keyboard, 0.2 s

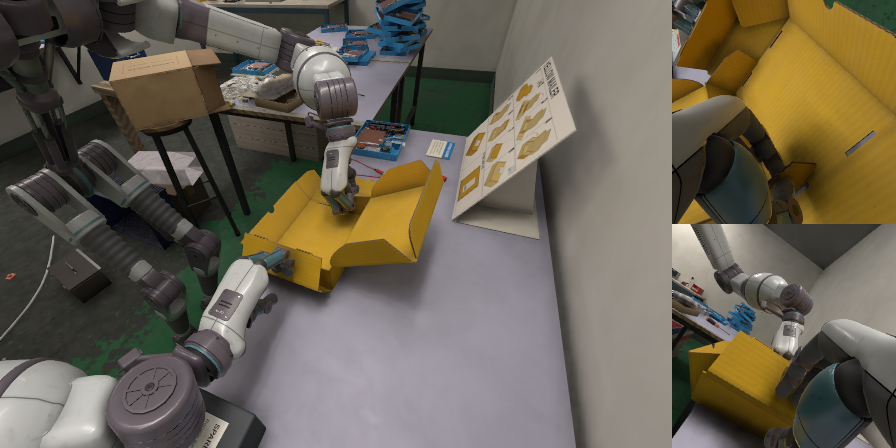R -136 457 318, 27 75 60, 31 -66 69, 36, tips 21 30 153, 30 86 154, 6 86 154. L 18 499 578, 41 91 7, 35 -23 91, 0, tips 29 -47 131, 27 -67 136, 9 -56 78. Base. Camera 533, -4 70 72, 100 5 0

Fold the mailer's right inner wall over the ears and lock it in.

R> d11 r6 w22 i2 l1
